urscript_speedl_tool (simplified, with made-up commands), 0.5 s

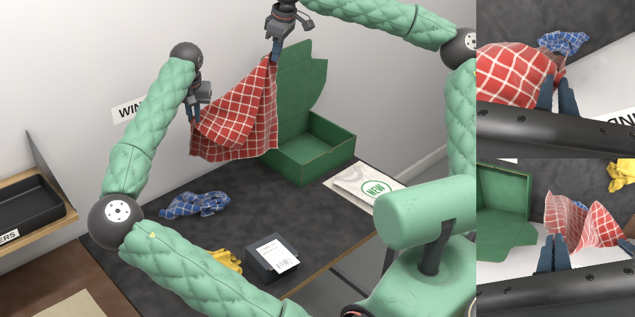R 100 677 1420, -13 99 6, -43 0 -90, 2. L -141 817 1316, 2 98 17, -100 1 10, 10. Base. Camera 1223, -1 59 81, 100 2 0

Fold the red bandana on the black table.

right: speedl(in_tool([0.000, 0.000, 0.000, 0.00, 0.00, 0.00]), a=5)
right: rq_move(255)
left: speedl(in_tool([0.000, -0.002, -0.001, 0.00, 0.00, 0.00]), a=5)
left: rq_move(197)
set_base([0.000, 0.000, 0.000])
